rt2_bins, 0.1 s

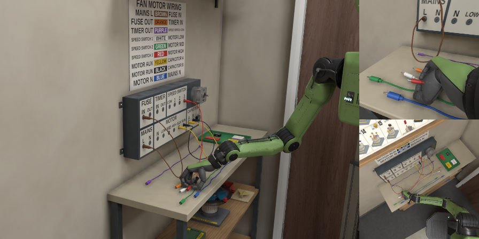R 567 -359 -1, 44 24 -86, 59 -80 9, 5, tips 18 32 105, 18 62 107, 7 43 73, -10 40 66. Base. Camera 1206 844 647, -42 -87 -25, -90 43 2

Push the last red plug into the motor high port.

0 128 128 127 128 128 129 242 128 128 128 128 128 128 128 128 128 128 128 128 128 128 128
